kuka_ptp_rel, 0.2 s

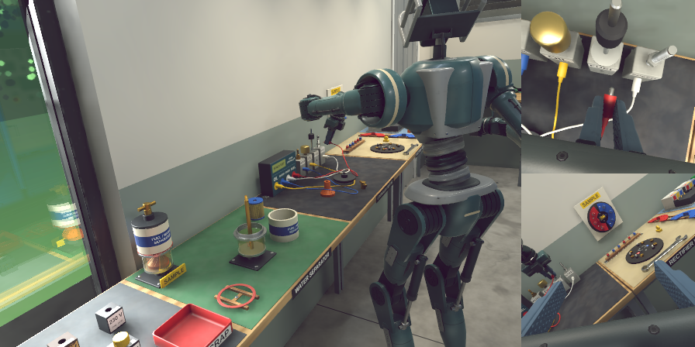R joints -50 -1 46 139 110 -46 125, 279 -341 188, 96 26 -7, 22 -91 -34, 110. L joints 81 16 -87 74 -121 90 -86, 589 94 133, 31 22 -92, 57 -82 0, 14. Torso joints 465. Base. Camera -951 955 567, 90 -30 -31, -34 -93 -10

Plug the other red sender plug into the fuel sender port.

L: PTP_REL {A1 -3.15, A2 -0.26, A3 -1.18, A4 -3.65, A5 -0.81, A6 -4.29, A7 -1.10}
L: GRIP(0.4)
